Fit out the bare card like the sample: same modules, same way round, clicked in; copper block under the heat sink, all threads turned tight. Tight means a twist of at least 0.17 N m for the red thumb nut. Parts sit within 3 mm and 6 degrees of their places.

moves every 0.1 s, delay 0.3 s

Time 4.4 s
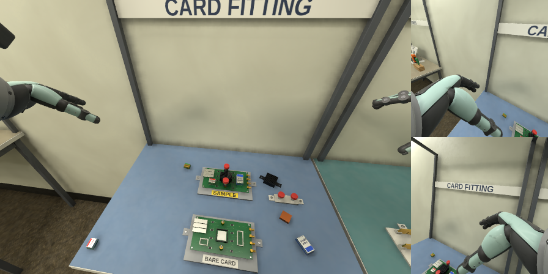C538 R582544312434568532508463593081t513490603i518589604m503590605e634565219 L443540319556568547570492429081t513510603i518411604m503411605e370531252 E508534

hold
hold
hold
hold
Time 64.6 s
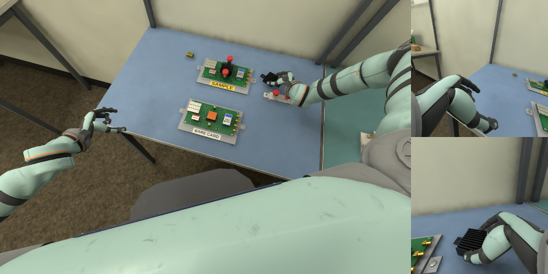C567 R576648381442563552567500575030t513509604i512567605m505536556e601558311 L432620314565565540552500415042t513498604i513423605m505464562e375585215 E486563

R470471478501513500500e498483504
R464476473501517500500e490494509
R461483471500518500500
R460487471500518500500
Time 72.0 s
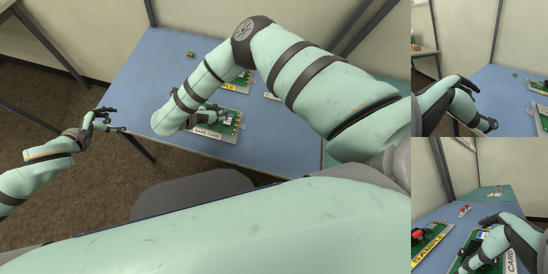C567 R509631332526562574595499468081t513490603i520587605m506589605e525556321 L433620314565565540552500415042t513498604i513423605m505464562e375585215 E486563

R540486518486505505500t500511500i500491499m500488500
R544489519484506506500t500505500m500489500
R545492520484507507500t500505500i500494500m500495500
R546495520485507507500i500495500m500495500
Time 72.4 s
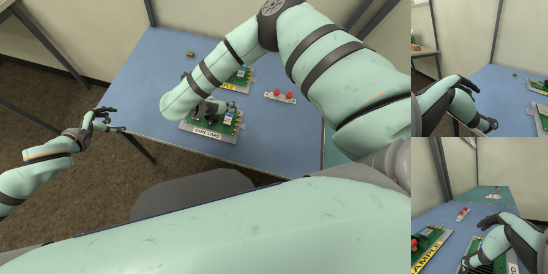C567 R520624336525573563593500463059t513505605i520576605m505577605e544549328 L433620314565565540552500415042t513498604i513423605m505464562e375584215 E486563

R545498519485506507500t500507499i500497500m500499499
R545500519485506508500t500501500i500498500m500498500
R546502520486506508500t500507499i500496500m500496499
R545504520486505509500t500498500i500499500m500499500
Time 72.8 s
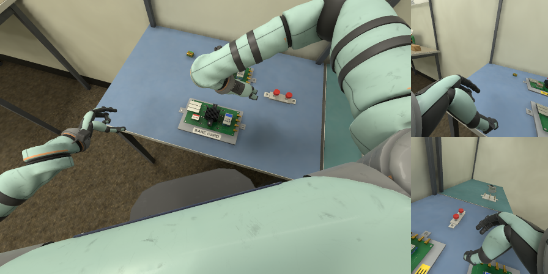C567 R539622344522589541589499454046t513511605i520569605m505569605e571548327 L432620314565565540552500415042t513498604i513423605m505464562e375584215 E486563

R545508519486505509500
R544512519486506509500
R538516517488505508500
R529519512492503506500e504524493
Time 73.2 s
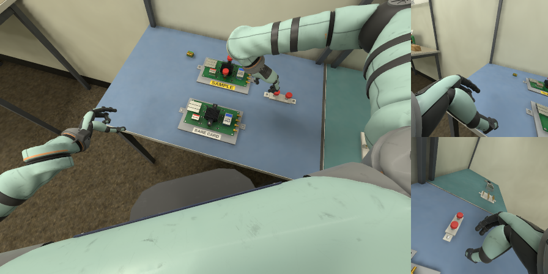C567 R556623352513597521585500447038t513515604i520566605m505566605e586551322 L432619314565565540552500415042t513498604i513423605m505464562e375584215 E486563

R518518507495502504500e500523495
R508515502
R502508500
hold
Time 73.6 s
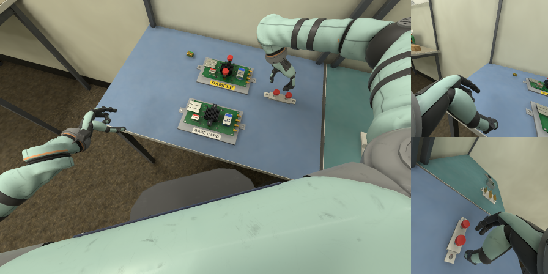C567 R572631359502600502581500441043t513512604i520567605m505567605e591558317 L432620314565565540552500415042t513498604i513423605m505464562e375584215 E486563

R499499498500500500500
hold
hold
hold
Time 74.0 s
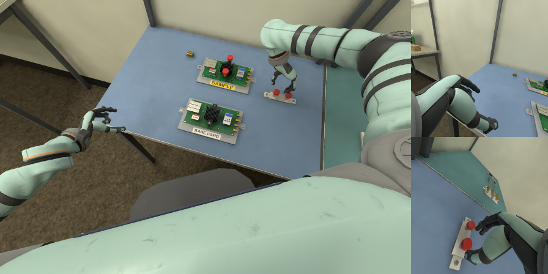C567 R575635360500600500580500440043t513512604i520567605m505567605e591562317 L432619314565565540552500415042t513498604i513423605m505464562e375584215 E486563

hold
R499498499
R498498499
hold
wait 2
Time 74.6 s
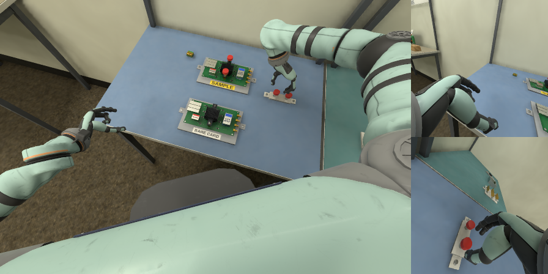C567 R574635359500600500580500440043t513512604i520567605m505567605e591562317 L432619314565565540552500415042t513498604i513423605m505464562e375584215 E486563

R501505499t500504500i500496500m500496500
R502511499t500506500i500497500m500498500
R502513499501500500500t500502500i500498500
R501512499t500502500i500499500m500499500
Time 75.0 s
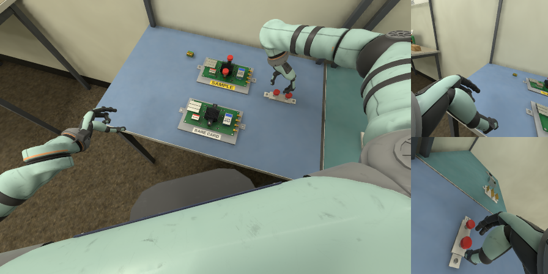C567 R574635359500600500580500440043t513512604i520567605m505567605e591562317 L432619314565565540552500415042t513498604i513423605m505464562e375584215 E486563

R501509499t501510498i499494499m500494499
R500505499t500501500i500499500m500499500
Rt501510499i500495500m500496500
R500499499t499495501i501502501m500502501
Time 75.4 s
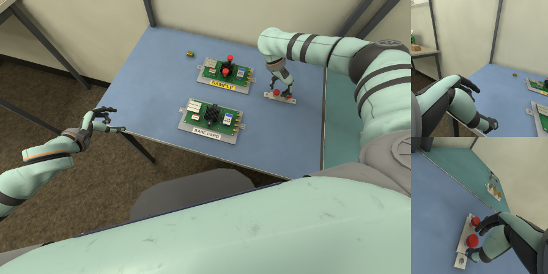C567 R575642359500600500580500440034t513517604i520563605m505563605e589567316 L432619314565565540552500415042t513498604i513423605m505464562e375584215 E486563

Rm500501501
hold
Rt500502500i500496500m500497500
Rt500509500i500490500m500491500
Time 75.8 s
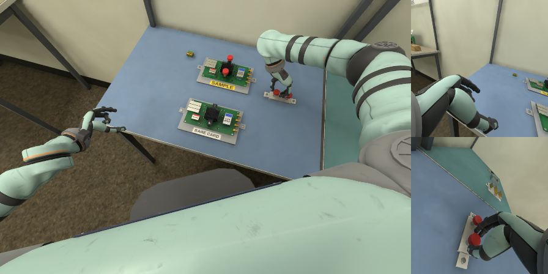C567 R575643359500600500580500440028t513520604i520561605m505562605e589567316 L432619314565565540552500415042t513498604i513423605m505464562e375584215 E486563

Rt500505500i500495500m500495500
Rt501509498i499495498m500495498
Rt502520493i498490496m499491496
Rt502523492i498488496m499489496
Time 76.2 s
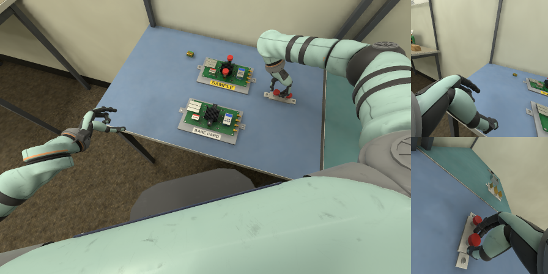C567 R575643359500600500580500440022t513522604i520556606m505557605e589567316 L432619314565565540552500415042t513498604i513423605m505464562e375584215 E486563

hold
Rt502521492i498488496m500490496
Rt502523491i498487496m500489495
Rm500488495
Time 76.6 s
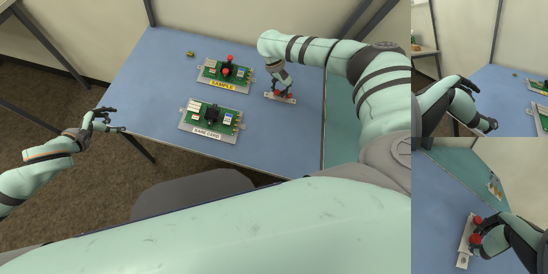C567 R575643359500600500580500440017t513525604i520555605m505555605e589567316 L432619314565565540552500415042t513498604i513423605m505464562e375584215 E486563

Rt502524491i499486496
R500498499t503525490
R500493499t503526489
R500486499i497486495m500487494
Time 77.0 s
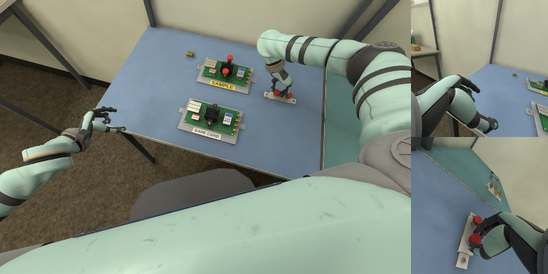C567 R575643359500600500580500440017t513525604i520555605m505555605e589567316 L432619314565565540552500415042t513498604i513423605m505464562e375584215 E486563

R495478498500498500500t503527488
R488471496500495500500m500486494
R474471492500491500500t504529486i497484494m499485493
R461475488499486500500t504530486
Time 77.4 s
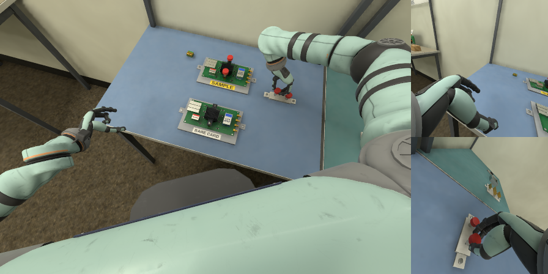C567 R573637359500600501581500441017t512526604i520554605m505555605e590564317 L432619314565565540552500415042t513498604i513423605m505464562e375584215 E486563

R454481486499484500500
R451486486500483500500
R450491485500483500500
R450495485499483501500
